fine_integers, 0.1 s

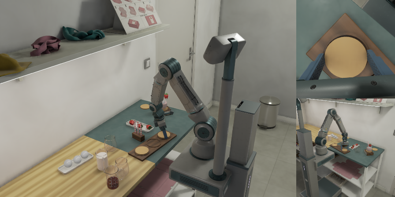R 393 -119 32, -18 -18 -97, -69 72 -1, 83. Base. Camera -399 1248 1015, 51 -76 -42, -84 -55 -2
39297,-11874,3224,10817,-26942,1536,8264,0,0,0

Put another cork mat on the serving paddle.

39302,-11869,3211,10819,-26932,1543,10363,-2,0,1
